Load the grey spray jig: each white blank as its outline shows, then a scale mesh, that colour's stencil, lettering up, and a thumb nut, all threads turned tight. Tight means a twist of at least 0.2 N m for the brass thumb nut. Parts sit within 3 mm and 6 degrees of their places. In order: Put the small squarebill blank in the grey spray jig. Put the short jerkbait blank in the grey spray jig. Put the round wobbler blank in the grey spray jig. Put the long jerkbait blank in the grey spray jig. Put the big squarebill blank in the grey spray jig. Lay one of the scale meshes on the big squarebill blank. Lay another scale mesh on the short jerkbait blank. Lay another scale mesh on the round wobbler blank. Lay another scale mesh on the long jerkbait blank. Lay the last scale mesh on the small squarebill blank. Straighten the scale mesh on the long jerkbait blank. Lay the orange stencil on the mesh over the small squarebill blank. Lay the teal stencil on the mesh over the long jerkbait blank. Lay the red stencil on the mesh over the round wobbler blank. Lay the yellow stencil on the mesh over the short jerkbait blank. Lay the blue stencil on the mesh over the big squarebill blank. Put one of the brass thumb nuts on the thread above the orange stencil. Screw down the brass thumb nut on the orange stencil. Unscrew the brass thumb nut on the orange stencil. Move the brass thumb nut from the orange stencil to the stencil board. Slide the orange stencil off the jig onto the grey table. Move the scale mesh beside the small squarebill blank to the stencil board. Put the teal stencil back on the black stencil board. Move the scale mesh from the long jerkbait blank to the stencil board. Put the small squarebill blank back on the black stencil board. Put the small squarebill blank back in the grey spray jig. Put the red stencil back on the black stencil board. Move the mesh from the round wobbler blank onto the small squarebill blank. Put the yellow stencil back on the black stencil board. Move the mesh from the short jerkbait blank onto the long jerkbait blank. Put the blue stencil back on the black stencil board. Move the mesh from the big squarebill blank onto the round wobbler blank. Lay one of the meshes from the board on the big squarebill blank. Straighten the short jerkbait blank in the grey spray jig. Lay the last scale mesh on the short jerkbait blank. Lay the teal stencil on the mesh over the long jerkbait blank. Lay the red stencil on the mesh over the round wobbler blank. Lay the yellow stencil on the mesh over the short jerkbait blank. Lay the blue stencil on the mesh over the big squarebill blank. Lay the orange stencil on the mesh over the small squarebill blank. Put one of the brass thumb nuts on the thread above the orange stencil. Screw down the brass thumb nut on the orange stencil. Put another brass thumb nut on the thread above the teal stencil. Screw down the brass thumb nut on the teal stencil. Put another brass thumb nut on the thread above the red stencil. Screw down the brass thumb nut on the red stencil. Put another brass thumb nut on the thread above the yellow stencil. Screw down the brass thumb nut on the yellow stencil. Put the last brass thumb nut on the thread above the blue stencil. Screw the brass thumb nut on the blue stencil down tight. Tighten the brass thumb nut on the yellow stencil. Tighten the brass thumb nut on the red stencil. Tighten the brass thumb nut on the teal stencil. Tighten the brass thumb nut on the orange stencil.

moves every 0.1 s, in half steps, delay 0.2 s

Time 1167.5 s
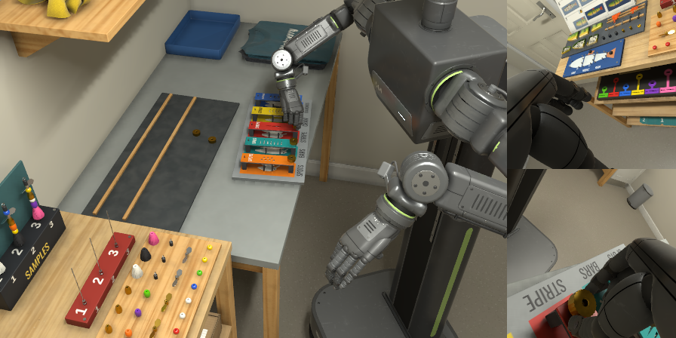C542 R527770599500600500517500401012t512522604i513556605m505537561r492534555l482533550e582689636 L538693400500600500591500543081t513510603i518411604m503410605r489410602l476412586e630668393

R499500502500606500500t502512496i501488496m500500497r500500498l501501498
R499500502500606500500t503514496i501487496r500500498e588500468
R500498503500606500500m500500497r500500498l500500498
R500498503500606500500m500500497r500500498l500500498
R499498502500606503500e593542424
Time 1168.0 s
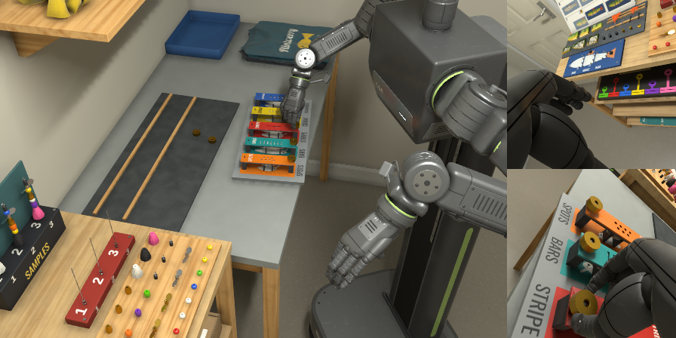C542 R527770600501600500442501418010t512524604i513555605m505537557r492534551l482533546e601690630 L538693400500600500591500543081t513510603i518411604m503410605r489410602l476412586e630668392

R499500502500604503500t502513497m500500498r500500498l500500498
R499498502500606503500
R499500502500606500500e571618312
R499500502500606500500m500501499r500501499l500501499
R499500502501606498500e512596311
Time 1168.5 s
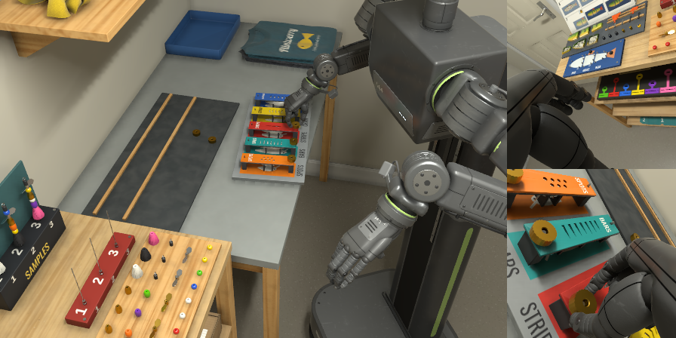C542 R527770600500600500402500482010t513523604i513555605m505537554r492533549l482533544e621706606 L538693400500600500591500543081t513510603i518411604m503410605r489410602l476412586e630668393

R499502502501606498500e492572345
R500502503501602498500e481550387
R500500503500588500500t503514496r500501499l500501499e475536422
R500500503502568501500t502509498i501492498e479524455
R499500504502540501500t500501500i500499500r500499500l500499500
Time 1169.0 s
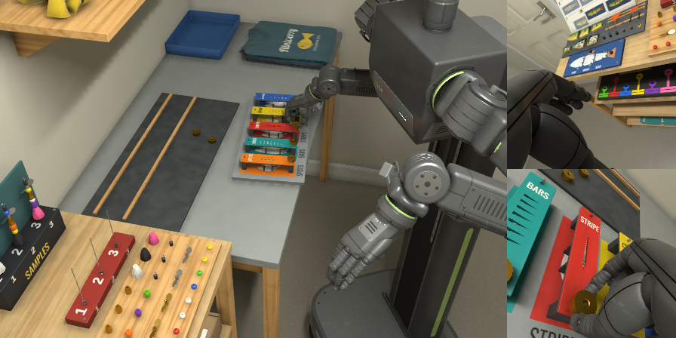C542 R527770600500600499416501554011t512523604i513555605m505538553r492535548l482534543e621721575 L538693399500600500591500543081t513510603i518411604m503410605r489410602l476412586e630668393

R499500504500508500500t500499500i500501500r500499501l500499501e502494531
R498500503500470500500t500499500i500502500e518472573
R499502502501434498500t500499500i500502500
R499502502501402498500t500498500i500503500
R500500503500382500500t500494499i500506500m500499503r500500502l501500501
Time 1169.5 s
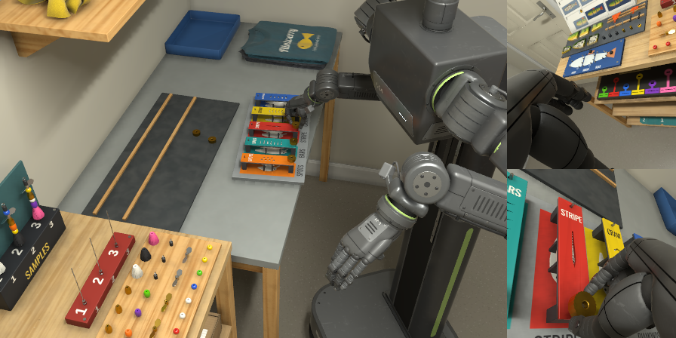C542 R527770600500600500416500555015t512520605i513556605m505538553r492534548l481534544e621719582 L538693399500600500591500542081t513510603i518411604m503410605r489410602l476412586e630668392

R502500501498374499500m500500505l500500503e457352724
R503502500497376498500m500500505r500501504l500499502e431368685
R501502498497380498500t500499500m500500505r500500503l501498503e428408626
R498498499497384500500m500499504l501499503e428444584
R497496500498382503500i499501500m500499503r500500502e436482550
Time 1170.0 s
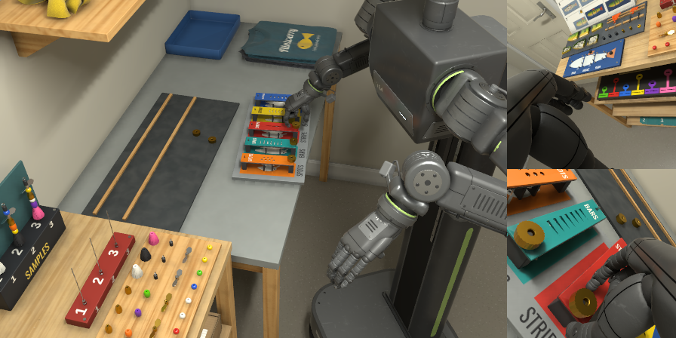C542 R528771600502600501405502470023t512514604i513562605m505537559r492534552l482533546e614694621 L538693400500600500591500542081t513510603i518411604m503410605r489410602l476412586e630668393

R497496500498376503500t500501500e439524522
R498496499496368502500m500500501r500500502l500500501e435554504
R500496497494364501500i500499500l500500501e415544514
R500496497496364499500t500505500i500496500l500500501
R498496499498364499500e360464559
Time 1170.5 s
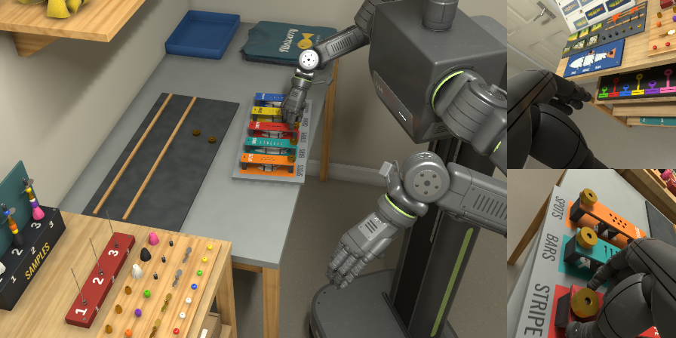C542 R528771600500600501466501406022t512515604i512563605m505537562r492534555l482532549e600697627 L538693400500600500591500543081t513510603i518411604m503410605r489410602l476412586e630668393

R499498502498376499500i500496500e352434563
R500498503500396500500t500504500i500496500e363428548
R502498504500444500500i500496500
R502498504501498498500t500504500i500496500
R502498501501546498500t500499500i500499500
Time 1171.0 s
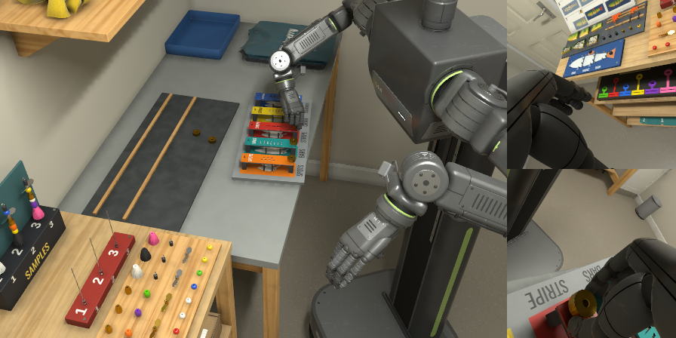C542 R527770599500600500546500411014t512521604i512558605m505537562r492534555l482532550e574688637 L537693400500600500591500543081t513510603i518411604m503410605r489410602l476412586e630668393

R503498500500580500500t501504499i501494499e566502494
R503500502500596500500t501508498i501492498m500500497r500500497l500500498
R503500502500604500500t501510498i501491498l501500498
R500500503500606500500t501510498i501491498e597502477
R500498503500606500500t502510498i502489497m500500497r500500498l501501498
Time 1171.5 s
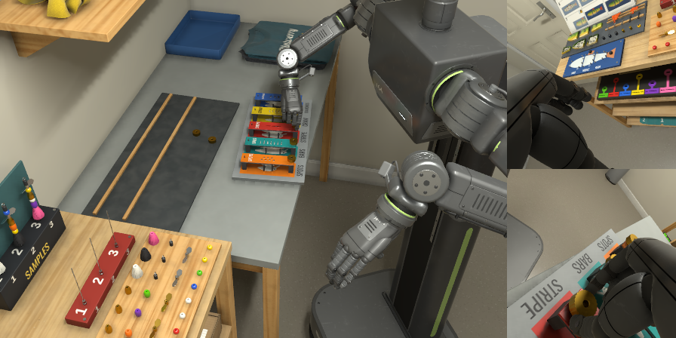C542 R527770599501600500495500400011t512523604i513555605m506537560r492534553l482533548e587688636 L538693400500600500591500543081t513510603i518411604m503410605r489410602l476412586e630668393

R500500503500606503500t503512497i502488496r500500498
R500500503500606503500m500500497r499500498l500500498e588510458
R500500503500606503500m500500497r499500498l500500498e595532438
R499498502499606502500r500500498
R499498502499606502500m500500498r500501498l500500498e601596366
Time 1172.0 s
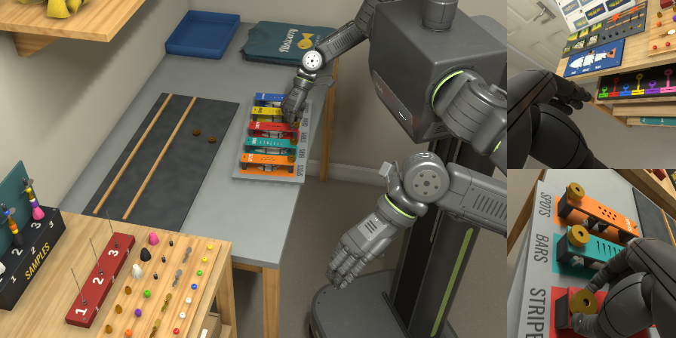C542 R527770600501600500426501433010t512524604i513555605m506537556r492534550l482533546e606690628 L538693400500600500591500543081t513510603i518411604m503410605r489410602l476412586e630668393

R499498502502606501500
R499500502502606501500
R499500502500606500500m500501499r500501499l500501499
R500500500500606500500e502592311
R500500500501606498500e484568347
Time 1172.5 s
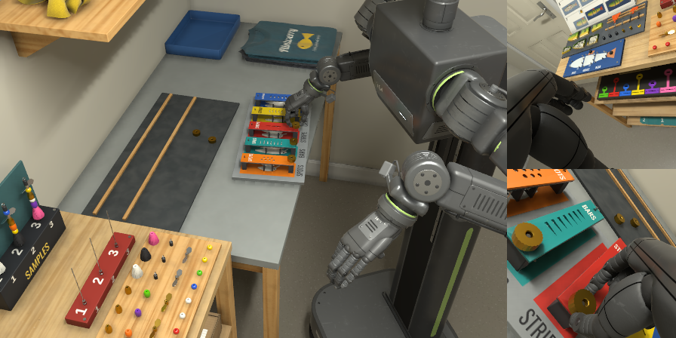C542 R527770600500600500400500504010t513523604i513555605m506537554r492535548l482533544e623712594 L538693400500600500591500543081t513510603i518411604m503410605r489410602l476412586e630668393

R499500502501596498500e475548392
R499500502501582498500e473534428
R499500502502556501500e478522459
hold
hold
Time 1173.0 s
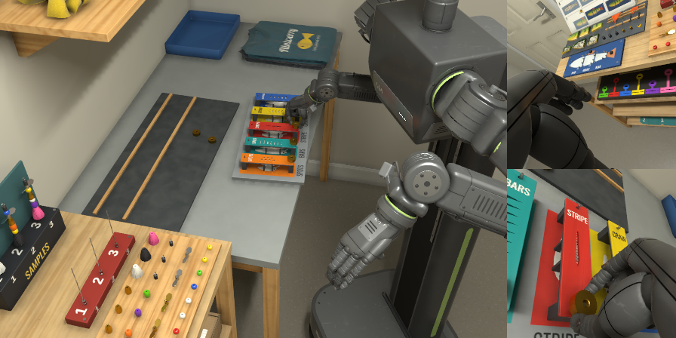C542 R527770600500600499424501565011t512523604i513555605m506538553r492536548l482534543e619723571 L538693399500600500591500543081t513510603i518411604m503410605r489410602l476412586e630668393

hold
hold
R499500504500500500500i501490497r500501499l500501500e500498510
R499500504499496502500t501505499i500495499e508490530
R499498504500474500500t500500499i500501500r500499500l500499500e520468587
R498500503500446500500t500499500r500499501l500499500e528442635
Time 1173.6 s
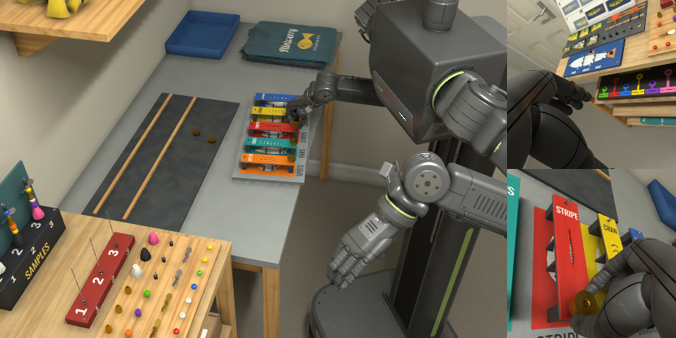C542 R527770600500600500427500568011t512523604i513554605m506538553r492536547l482535543e619723572 L538693399500600500591500543081t513510603i518411604m503410605r489410602l476412586e630668393

R499500502501412498500t500499500i500502500
R502502501498388499500t500499500i500503500
R502502501498378499500t499498500i500505500
R503502500497380498500t500496500i500505501m500499504r500499503l500500501e435366686
R501500498497384498500i500504500m500499506l501499504e434408623
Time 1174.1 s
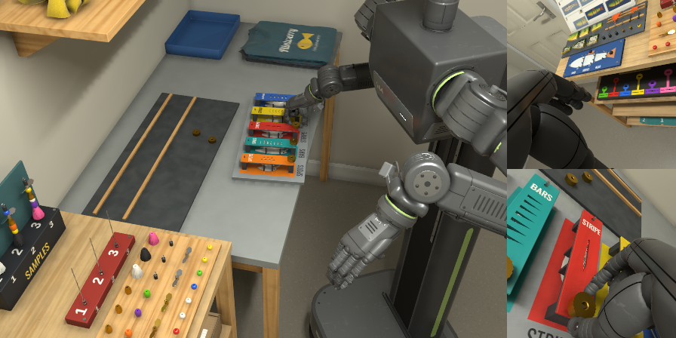C542 R527770600500600501402500522016t512519604i513557605m506538553r492535548l482534543e620704608 L538693400500600500591500542081t513510603i518411604m503410605r489410602l476412586e630668393

R500498500498388499500i500503500m500499506e438446578
R498498499499386502500m500500505r500500502e437472555
R497498500498380503500e438506534
R498498499496372502500m500500502r500500502l500500501e441544509
R497496498494366501500i500501501l500500501e430562501
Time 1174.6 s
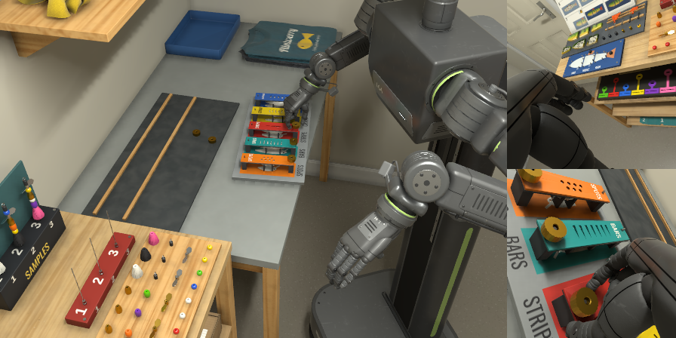C542 R528771600502600502420502440022t512515604i513562605m506536560r492534552l482533547e607692627 L538693400500600500591500543081t513510603i518411604m503410605r489410602l476412586e630668393

R500496497496364499500t501505500i500497500m500500501r500499503l500500503
R500496497497362500500i500496500e378490547
R500498500498368499500t500505500i500495500e355444565
R500498503500386500500t500504500i500496500e353426558
R502498504501418498500t500504500i500496500e384434539
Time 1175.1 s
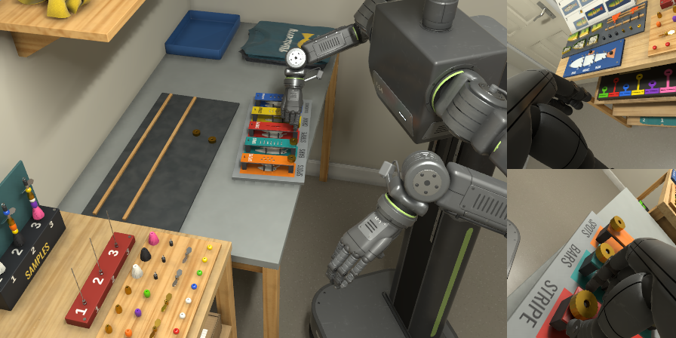C542 R527770599499600500505500400017t513519604i513560605m506536562r492533555l482533550e586695633 L538693400500600500591500543081t513510603i518411604m503410605r489410602l476412586e630668393

R502498504501470498500t500501500i500498500
R503498502501522498500t500506499i500493499m500500499r500501499l500500499
R504500501500566500500t500509498i501490498m500500497r500500497l501500498e568518488
R504500501500590500500t500506498i501494498e591514485
R503500502500600500500t502507498i501494498m500500497l501500498
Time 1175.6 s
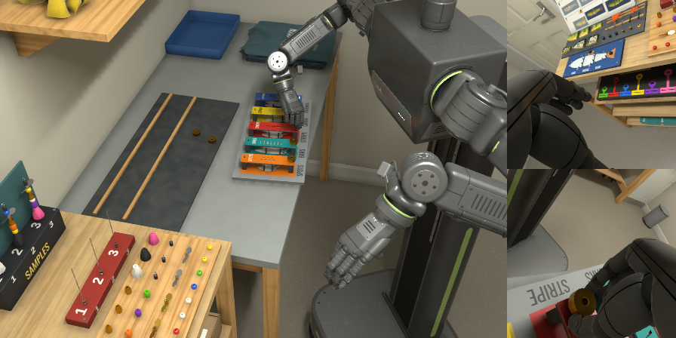C542 R527770599500600500537500407012t512522604i513556605m506536562r492534555l482533550e577688637 L537693400500600500591500542081t513510603i518411604m503410605r489410602l476412586e630668393

R503500502500604500500t504509498i501494498m500500497r500500498l500500498
R500498503500606500500t503510498i501492498r500500498l500500498e596504471
R499498502500608500500t503511497i501490497m500500497r500500498l500500498
R499500502502608501500t503512497i501488497r500500498l500500498
R500500500500606503500m500500497r500500498
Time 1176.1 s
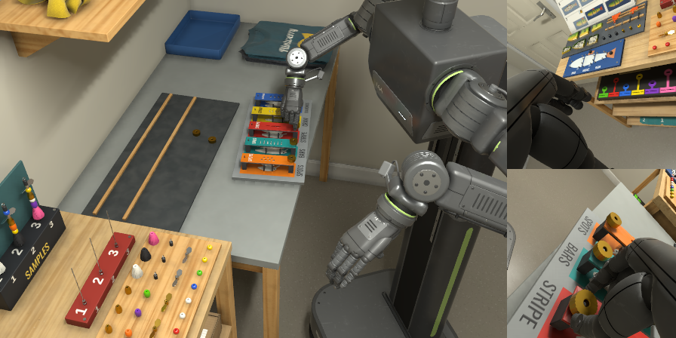C542 R527770600501600500465500406010t512523604i513555605m506537557r492533551l482533546e597690632 L538693400500600500591500543081t513510603i518411604m503410605r489410602l476412586e630668393

R500498500500606503500l500501498e593540427
R499498502500604503500i502488496m500501498r499501499
R499498502499606502500
R499500502499606502500i502489497r500501499l500501499e575618314
R499500502500606500500t501509498i501492498r500501499
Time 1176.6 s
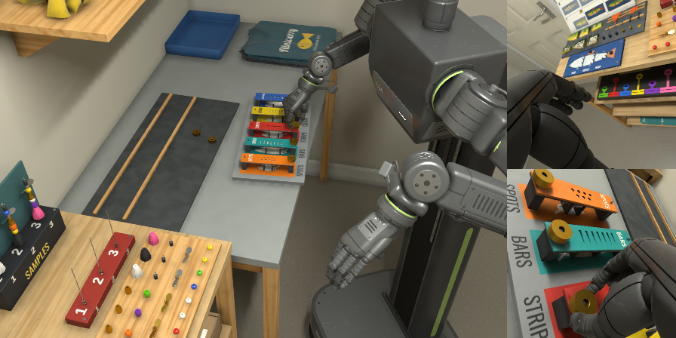C542 R527770600501600500409501458010t513523604i513555605m506537553r492534549l482534544e617700615 L538693400500600500591500543081t513510603i518411604m503410605r489410602l476412586e630668392

R500500500501606498500t501511497i501491498e516598306
R500500500501606498500t501512496i501490497r500501499e493572341
R499500502501602498500t502513496i501488496l500501500e480552381
R499500504503590500500i502488496r500501499e476538418
R499500504502570501500t502510498i501491498e477528451
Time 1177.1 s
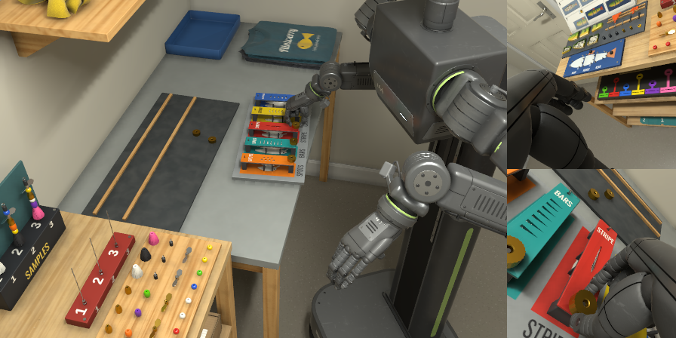C542 R527770600500600499406501535010t512523604i513555605m506538553r492535547l482535543e622719578 L538693399500600500591500543081t513510603i518411604m503410605r489410602l476412586e630668393

R499500504502544501500t500503500i500498500r500500501l500499500e486514482
R498500503499512502500t499500500i500501500r500499500e501496526
R498500503500474500500t500499500i500502500
R499500502501438498500t500499499i500503500
R500500503501406498500t501499499i500504500
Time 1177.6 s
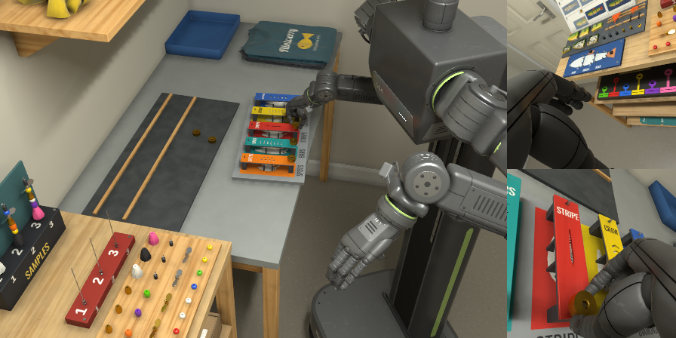C542 R527770600499600500425500566013t511521605i513555605m506538553r492535547l482534543e620721577 L538693399500600500591500543081t513510603i518411604m503410605r489410602l476412586e630668392

R502502501500386500500t500496499i500506500m500499502r500500501l500500501
R502502501498380499500t500496500m500500505r500499505l501499504
R503502500497384498500m500500505r500499504l500500503e433366689
R501500498497388498500m500500505l500499502e430404630
R500500500498390499500i500501500m499500504r500501503l500500501e435444581
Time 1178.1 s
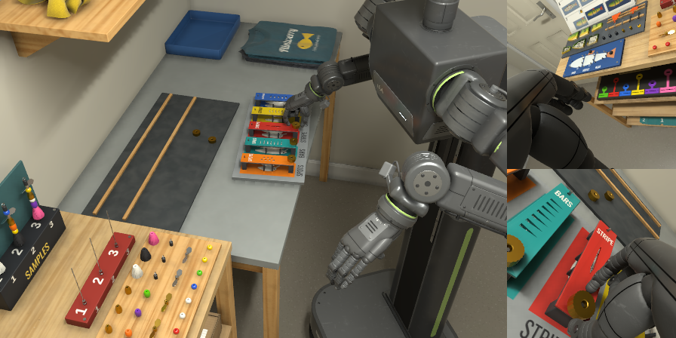C542 R527770600500600501400500501021t512516604i513562605m506537556r492534550l482534545e617698616 L538693400500600500591500542081t513510603i518411604m503410605r489410602l476412586e630668393

R498498499499386502500m499499504r500501503l500500501e436472557
R497498500499378502500r500500503l500500501e438510531
R498498499496370502500i500501501l500500501e440548508
R497498498494366501500r500499502l501499503e425552507
R500496497494364501500t500504500i500496500
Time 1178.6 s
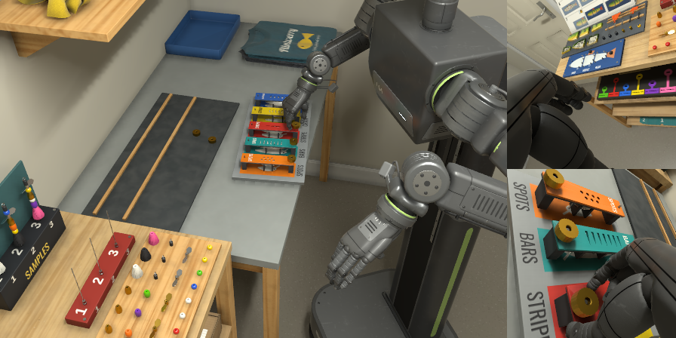C542 R528771600501600502434502425022t512515604i513563605m505536562r492534554l481534547e604694627 L538693400500600500591500542081t513510603i518411604m503410605r489410602l476412586e630668393

R498496499497364500500t500505501i500494500e374484549
R500496500500370500500t500505500i500494499e359452557
R499498502501388498500t500504500i500494500e357432553
R502498504501422498500t500505500i500495500e390440536
R502498504501476498500t500502500i500498500
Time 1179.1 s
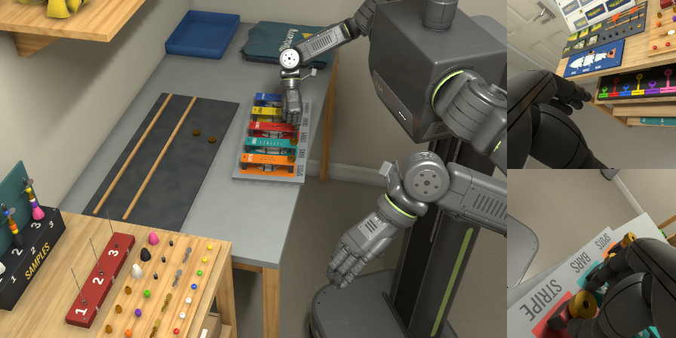C542 R527771599499600500525500403016t512519605i513559605m505536562r492533556l482533550e579692635 L538693400500600500591500543081t513510603i518411604m503410605r489410602l476412586e630668393

R503498502500528500500t501507498i501493498m500501499r500501498l500500499
R503498502500568500500t501508498i501491498m501500497r500500497l500500498e561504495
R503500502500590500500t501506499i501494499e579502491
R503500502500602500500t503507498i501494498m500500497r500500498l501500498
R503500502500606500500t503509498i501492498m500500497r500500498l501500498
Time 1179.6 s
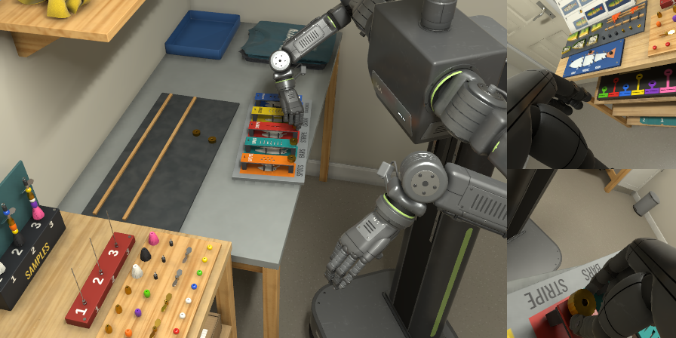C542 R527770599500600500524500403011t511522604i513555605m505536560r492534554l482533548e581688637 L537693400500600500591500542081t513510603i518411604m503410605r489410602l476412586e630668393

R503500502500606500500t504511497i501491497r500500498e593502474
R502498501500606500500t504512497i501490497m500500497r500500498l500500498
R502498501500608500500t504513497i501488497r500500498l500500498e588504465
R502498501499608502500i502487496m500500497r500500498e592522449
R502498501500608503500r499500498l500501498e602552419
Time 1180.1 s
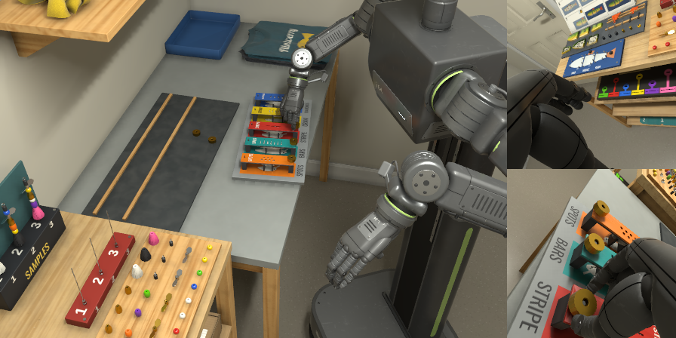C542 R527771600501600500450501414010t511523604i513555605m506536556r492533551l483533546e600688632 L537693400500600500591500543081t513510603i518411604m503410605r489410602l476412586e630668393

R501498498500606503500m500501498
R500498500500606503500r500501499
R500498500502608501500
R500498500500608500500e546622286
R500500500500610500500t504513496i501488496r500501499l500501499e515606290
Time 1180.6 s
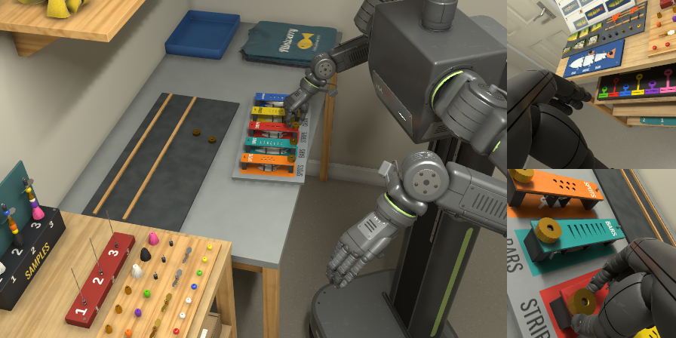C542 R527771600500600500404500473010t511523604i513555605m506537553r492534548l482534544e620705607 L538693400500600500591500542081t513510603i518411604m503410605r489410602l476412586e630668392

R500500497500608500500e491580322
R498500499501604498500e479556370
R498500499500590500500e474538411
R497498500502570501500t505513496i502489497r499501499e475526442
R497498500502542501500
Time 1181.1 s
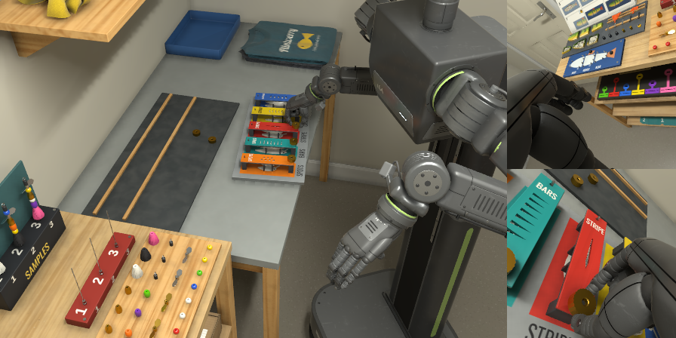C542 R528771600501600499412501548010t511523604i513554605m506537553r492535547l482535543e620721574 L538693400500600500591500543081t513510603i518411604m503410605r489410602l476412586e630668393

hold
hold
hold
R497498500500502500500
hold
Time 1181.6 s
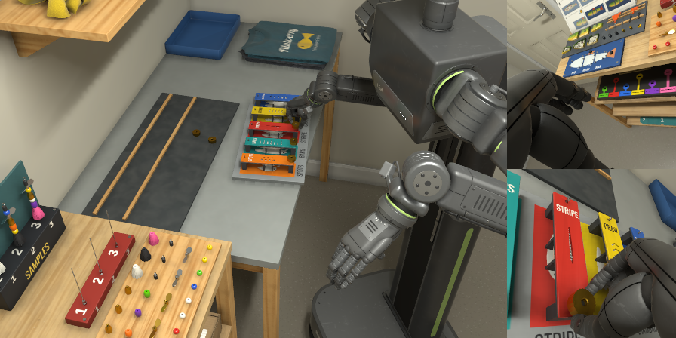C542 R528771600500600500426500568011t511523604i513554605m506537553r491536547l482535543e619723570 L538693400500600500591500543081t513510603i518411604m503410605r489410602l476412586e630668393

R499500502500500500500
hold
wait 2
R499500502
hold
hold
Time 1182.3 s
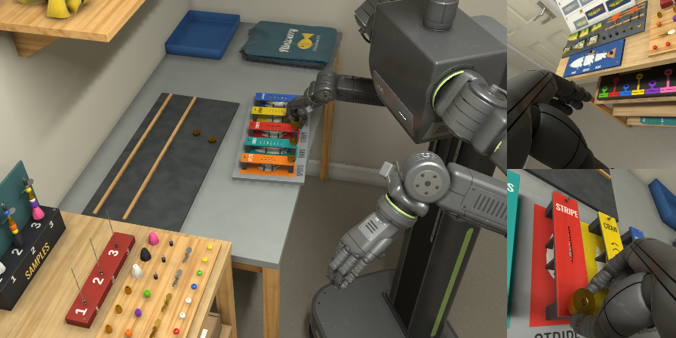C542 R528771600501600500426500568010t512523604i513554605m506537553r491536547l482535543e619723570 L538693400500600500591500543081t513510603i518411604m503410605r489410602l476412586e630668393

hold
hold
R497500500t502508498i500494498e500500507
R494498501499498502500t500501500i500499500e504494525
R494498501499474502500t500499500i500501500e518470583
R494498501500446500500t500499500i500502500e527444632
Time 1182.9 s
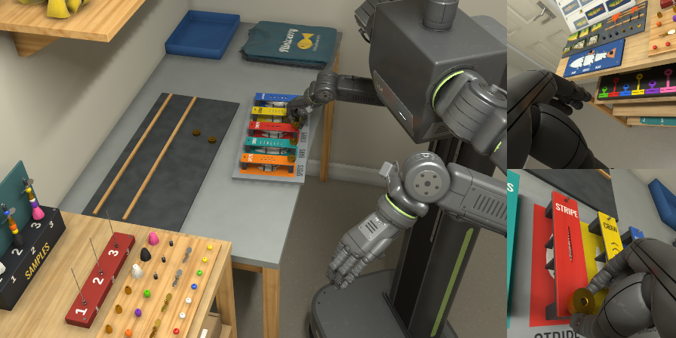C542 R528771600500600500426500568011t512523604i513555605m506537553r491536547l482535543e619723571 L538693400500600500591500543081t513510603i518411604m503410605r489410602l476412586e630668393

R499500502500412500500t501499500i500502500
R499500502500390500500t501499500i500503500
R502500501498382499500t501496500i500505501m500499503r500499502l500499502
R503502500498384499500t500495500i500505500m500499506r500499505l500499504e435364690
R503502500497388498500t500497500i500504500m500499506r500499504e432404629
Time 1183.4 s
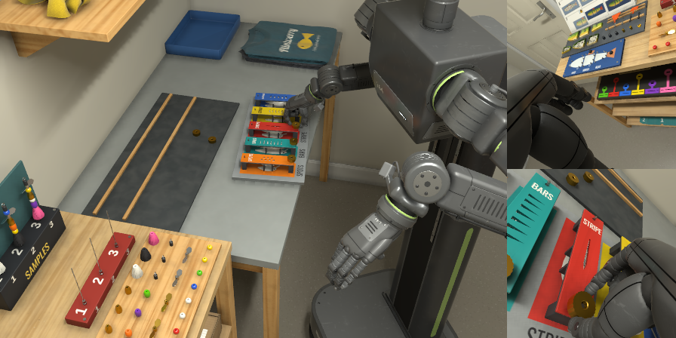C542 R527770600500600501402500521016t512519604i513558605m506537553r491536547l482535543e620704608 L538693400500600500591500542081t513510603i518411604m503410605r489410602l476412586e630668393

R500500500498390499500m500500505e438444581
R498498499497388500500m500500504r500500502l501499503e439470557
R496498499499380502500e441506533
R496498499496372502500i500501500e440542511
R497498498496366502500r500500502l500500502e434564499
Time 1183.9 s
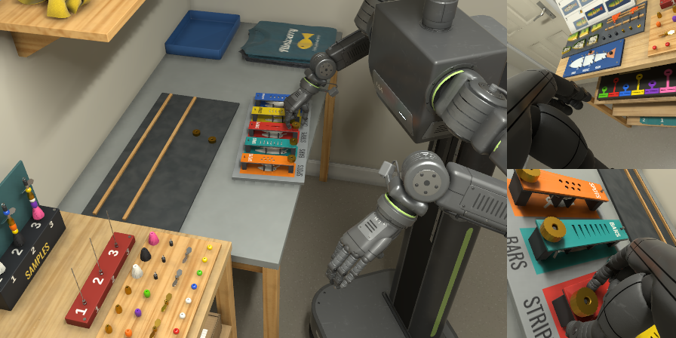C542 R528771600502600501419502442022t512515604i512563605m506536561r491534552l482533548e607691627 L538693400500600500591500542081t513510603i518411604m503410605r489410602l476412586e630668393

R500498497494364501500t500503500i500498500r500499503
R500496497497364500500t500505500i500496500e382498542
R500496500498368499500e359452560
R500498503501384498500t500504500i500496500e353428558
R502498504501412498500t500499500i500496500e378430542
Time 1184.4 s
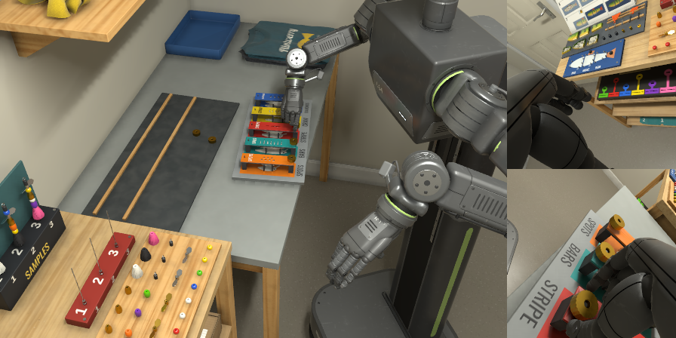C542 R527771599499600500503500400017t513519604i512561605m506536562r492533555l482533550e587696632 L538693400500600500591500543081t513510603i518411604m503410605r489410602l476412586e630668393

R502498504501466498500i500496500
R502498501498518499500i500496500
R502498501500562500500t500504499r500500499e564516490
R503500502500588500500t501510498i501493498m500500498r500500498l500500498e587514487
R503500502500600500500t501515497i502488497m500500497r500500497l501500498
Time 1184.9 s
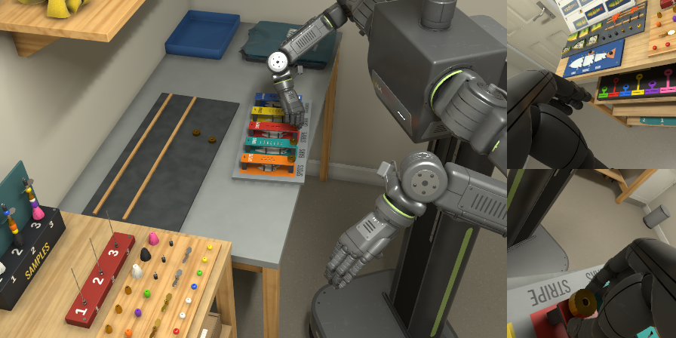C542 R527771599500600500538500407016t512518604i512557605m506536562r491533556l482533550e577688637 L537693400500600500591500542081t513510603i518411604m503410605r489410602l476412586e630668393

R500500503500604500500t502514497i502487496
R500500503500606500500t503514497i502487496m500500497r500500498l501501498e595502473
R500500503500606500500i502486496m500500497r500500498
R502500501500606500500r500500498l500500498
R502500501502606501500m500500497r500500498l500500498
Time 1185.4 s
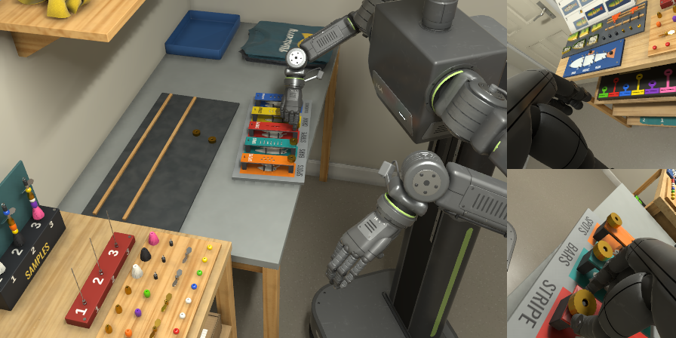C542 R527771600501600500466500406010t511523604i513555605m506536558r492533552l482533547e596690632 L537693400500600500591500543081t513510603i518411604m503410605r489410602l476412586e630668393

R503500500500606503500e594538430
R503498500500606503500m500500497r500500498l500501498
R500498500500606503500e601606346
R500500500500606503500
R498500499500606500500t504512497m500501499r500501499l500501499
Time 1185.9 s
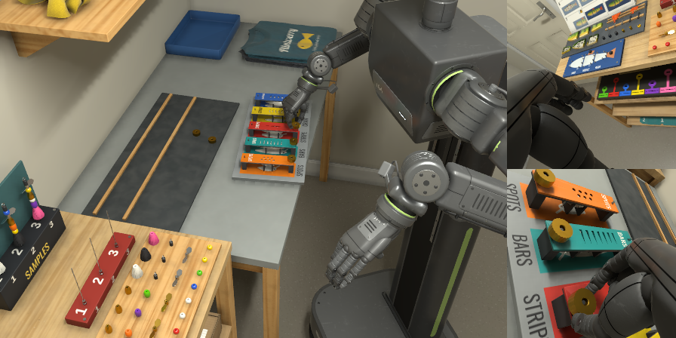C542 R527771600501600500410501457010t511524604i513556605m506536554r492533550l482534545e616699616 L538693400500600500591500543081t513510603i518411604m503410605r489410602l476412586e630668393

R500500497500608500500e518602303
R500502497501608498500e496578333
R498500499501604498500e483558371
R498500499500592500500t504513496m500501500r500501499l500500499e475542409
R498500499502574501500e475532439
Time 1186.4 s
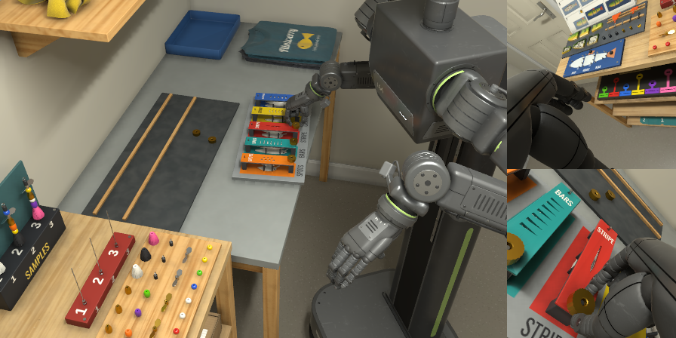C542 R528771600500600500406501533010t512523604i513554605m506537553r492534548l482535543e622719579 L538693400500600500591500543081t513510603i518411604m503410605r489410602l476412586e630668393

R497500500502546501500
hold
R496500499500508500500t506514496i502488496r500501499
hold
hold
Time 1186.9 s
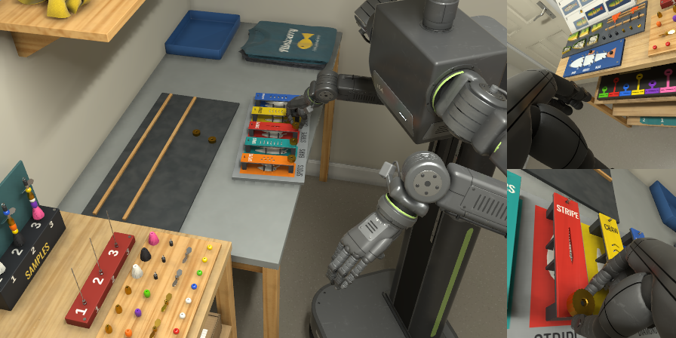C542 R528771600500600500426500568011t511523604i513554605m506538553r492535547l481535543e619723571 L538693400500600500591500543081t513510603i518411604m503410605r489410602l476412586e630668393

R499500502
hold
hold
hold
hold
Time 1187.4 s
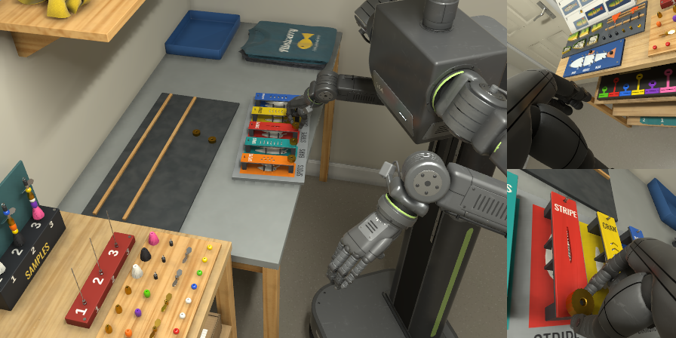C542 R528771600500600500427500568011t512523604i514554605m506538553r492536547l481535542e619723571 L538693400500600500591500543081t513510603i518411604m503410605r489410602l476412586e630668392

R499500502
Rt506515496i500489497
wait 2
R496500499t504510498i501493498e500500507
R494500498499500502500t500502499i500498499e501498513
Rt499499500i500501500e501498513
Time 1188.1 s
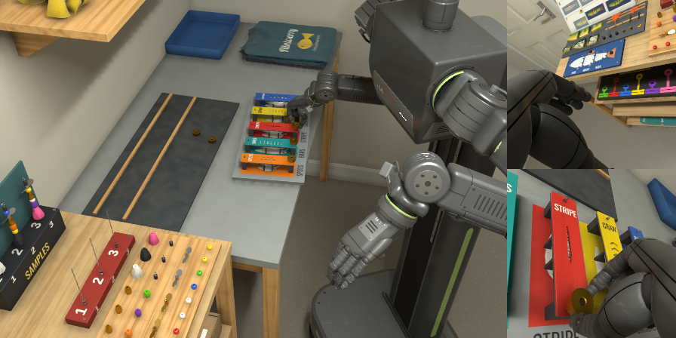C542 R528770600500600500427500568011t513523604i513554605m506538553r492536547l481535542e619723572 L538693400500600500591500543081t513510603i518411604m503410605r489410602l476412586e630668393

Rt500499500i500501500
Rt501499500i500502500
Rt502498500i501502500
Rt502494500i500507500m500499502r500500501l500500501
Rt502493500i500507500m500500505r500498505l501498504
